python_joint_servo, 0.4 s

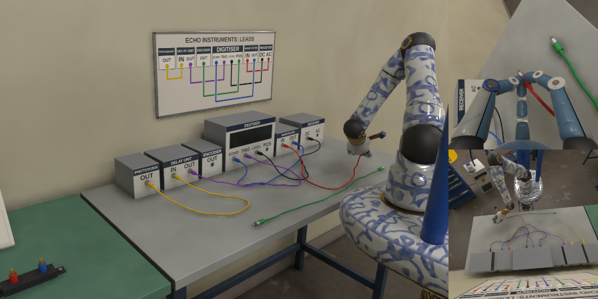R joints 59 41 34 131 53 -61 150, 421 -353 932, 26 -77 -58, -20 55 -81, 5, tips 0 -7 144, 13 4 146, -11 3 146. Torso joints 568. Base. Camera -330 1025 1435, 72 -61 -33, -64 -77 2
arm.servo_j([1.025, 0.707, 0.594, 2.288, 0.929, -1.057, 2.624])
arm.gripper.move(0.005)
arm.move_thumb(0.000, -0.007, 0.144)
arm.move_index(0.013, 0.004, 0.146)
arm.move_middle(-0.011, 0.003, 0.146)
torso.move(0.568)
base.move(0.000, 0.000, 0.000)

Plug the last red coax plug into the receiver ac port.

arm.servo_j([1.085, 0.604, 0.600, 2.222, 0.777, -0.808, 2.429])
arm.gripper.move(0.000)
arm.move_thumb(0.000, 0.003, 0.139)
arm.move_index(-0.007, -0.003, 0.134)
arm.move_middle(0.010, -0.004, 0.133)
